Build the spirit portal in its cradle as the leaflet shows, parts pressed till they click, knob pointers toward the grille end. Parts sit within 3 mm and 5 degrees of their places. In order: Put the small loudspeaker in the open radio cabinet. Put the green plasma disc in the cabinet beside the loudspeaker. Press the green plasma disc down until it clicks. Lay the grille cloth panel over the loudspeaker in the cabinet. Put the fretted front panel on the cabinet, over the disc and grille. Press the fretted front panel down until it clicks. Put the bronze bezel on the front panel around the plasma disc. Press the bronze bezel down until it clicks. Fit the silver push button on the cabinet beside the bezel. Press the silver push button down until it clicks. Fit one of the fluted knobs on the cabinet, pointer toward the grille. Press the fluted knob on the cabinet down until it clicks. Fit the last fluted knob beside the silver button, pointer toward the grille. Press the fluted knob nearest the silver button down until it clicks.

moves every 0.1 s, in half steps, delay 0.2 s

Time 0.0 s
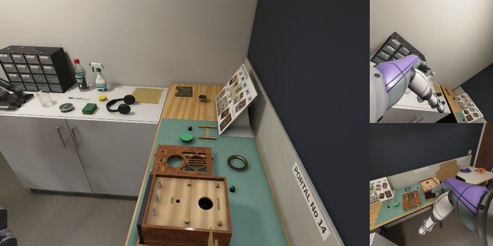C536 R372578398547575547574496433096t515488623i521606624m504606625r487607622e315532320 L207593507599512500500504400096t515512623i521394624m504394625r487393622e147638426

hold
B502500498
B507499493
B514497486
B522495479
B530493472
B536491465
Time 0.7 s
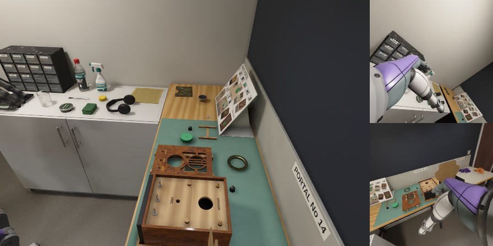C536 R374578397548575546572496431096t515488623i521606624m504606625r487607622e316532321 L212593510599512498497504400096t515512623i521394624m504394625r487393622e152638433

B542489459
B548488453
B553487448
B558485443
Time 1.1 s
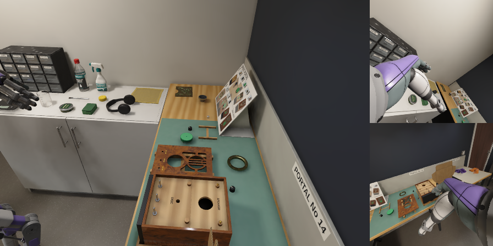C536 R385578394552575541566496425096t515488623i521606624m504606625r487607622e320532323 L234593521599512489488504401096t515512623i521394624m504394625r487393622e165638448

B562483439
B565482436
B569481432
B571481430
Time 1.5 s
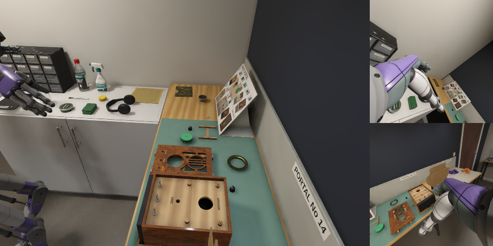C536 R403578387558575533553496415096t515488623i521606624m504606625r487607622e328532327 L274593537596512473472504404096t515512623i521394624m504394625r487393622e194638475

B573480428
B573480428
B572480429
B570481430
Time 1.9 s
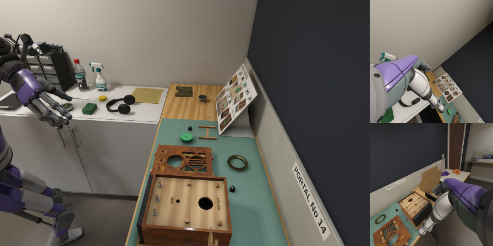C536 R423578374563575520535496406096t515488623i521606624m504606625r487607622e337532330 L327593546588512454454504412096t515512623i521394624m504394625r487393622e237638502

B570481431
B569481432
B565482436
B561484440
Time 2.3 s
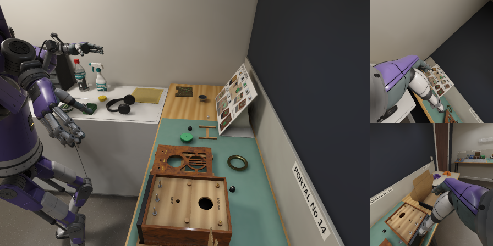C536 R442578354566575505513496401096t515488623i521606624m504606625r487607622e350532331 L388593543575512435435504424096t515512623i521394624m504394625r487393622e296638523

B557485444
B552487449
B546488455
B541490460
